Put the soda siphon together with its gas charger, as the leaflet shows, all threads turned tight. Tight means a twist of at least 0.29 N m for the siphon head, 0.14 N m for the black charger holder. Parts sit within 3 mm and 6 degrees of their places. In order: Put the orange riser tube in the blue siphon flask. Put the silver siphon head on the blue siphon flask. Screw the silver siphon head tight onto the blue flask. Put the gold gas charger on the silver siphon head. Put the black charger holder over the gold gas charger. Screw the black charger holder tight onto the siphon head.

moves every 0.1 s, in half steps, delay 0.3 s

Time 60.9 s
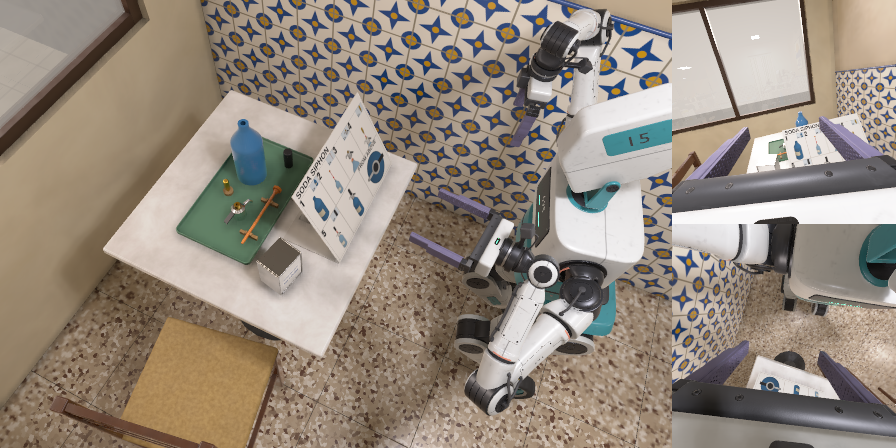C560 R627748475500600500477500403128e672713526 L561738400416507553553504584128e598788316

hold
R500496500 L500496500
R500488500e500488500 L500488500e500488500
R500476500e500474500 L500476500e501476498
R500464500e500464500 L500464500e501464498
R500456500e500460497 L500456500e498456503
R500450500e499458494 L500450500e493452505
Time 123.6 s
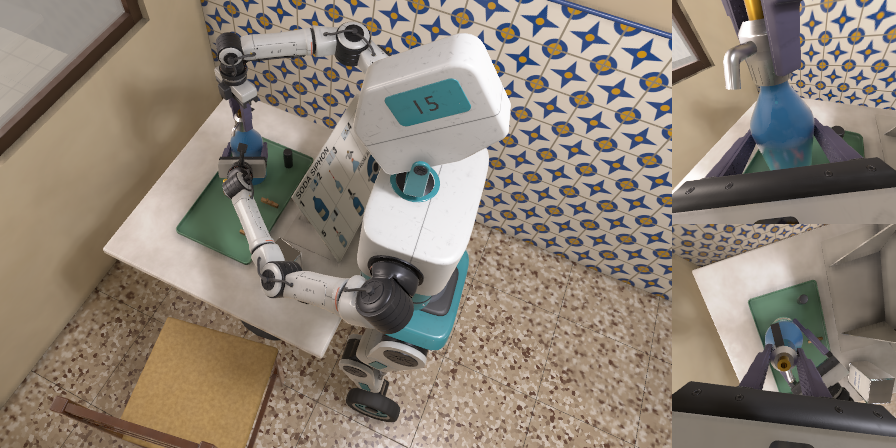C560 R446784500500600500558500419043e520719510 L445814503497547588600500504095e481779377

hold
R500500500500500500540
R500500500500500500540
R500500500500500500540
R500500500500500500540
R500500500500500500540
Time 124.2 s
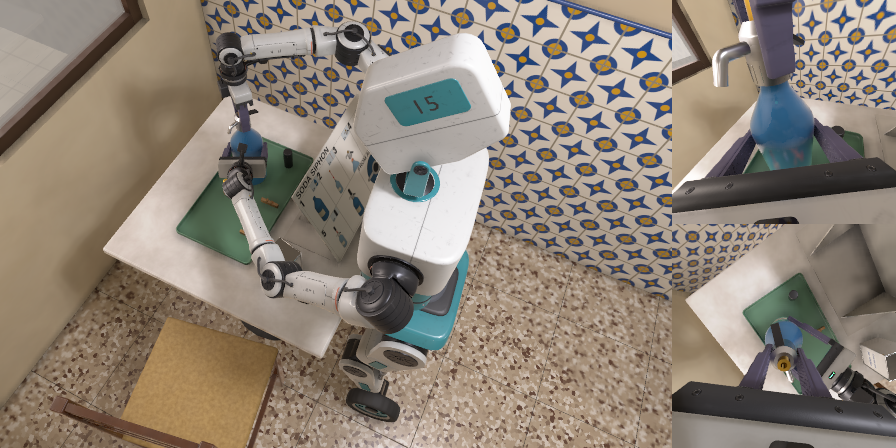C560 R446785500500600500541500409043e520719510 L445814503497547588600500504095e481779377

R500500500500500500540
R500500500500500500530
hold
R500500500500494500500
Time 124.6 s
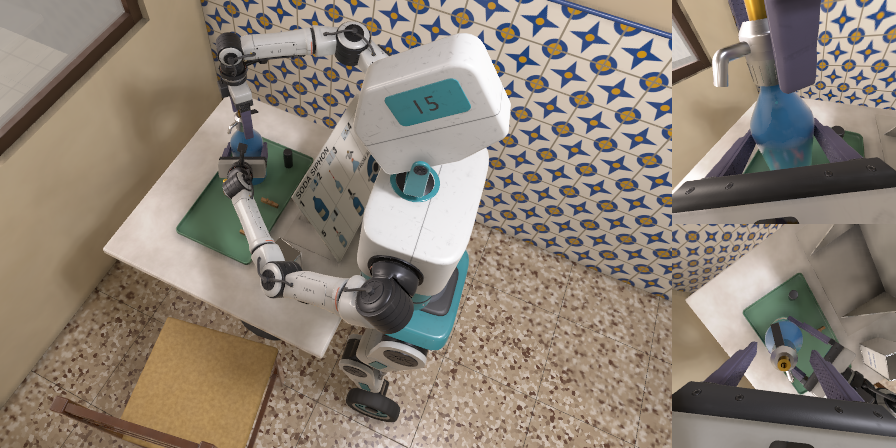C560 R446784500500600500541500409108e520719510 L445814503497547588600500504095e481779376

R500500500500468500500
R500500500500438500500
R500500500500414500500
R500500500500400500500
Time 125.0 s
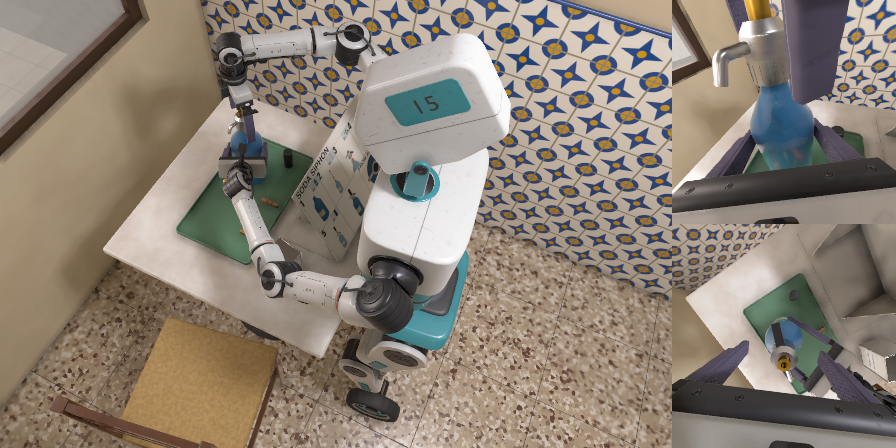C560 R445784500500600500545500411128e520719510 L445814503497547588600500504095e481779376

R502500501502394501500
R502500501502392501500
R501500498500392500500
R500500497501392498500
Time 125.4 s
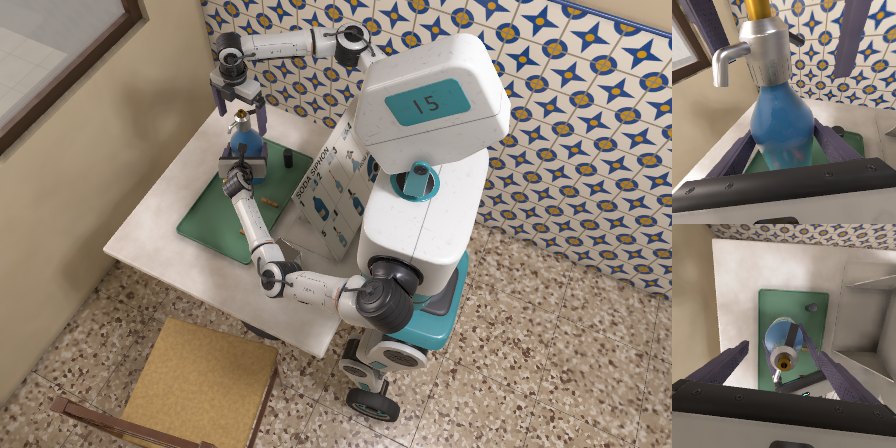C560 R445785500500600500591500458128e520720510 L445814503497547588600500504095e481779376

R500500500500392500500
R500500500500392500500
R500500500500392500500
R498500499500392500500e503496500
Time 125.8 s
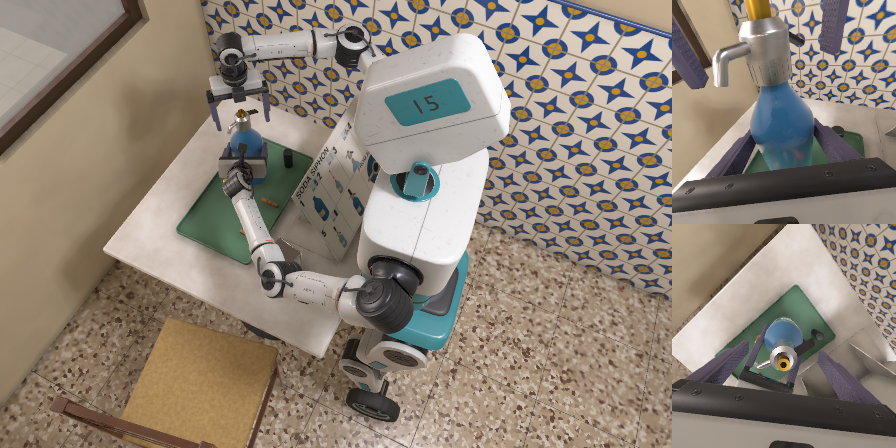C560 R446784500500600501593500538128e520721511 L445814503497547588600500504095e481779376

R500500500500392500500
R500498500500392500500
R500500500500392500500
R500500500500392500500
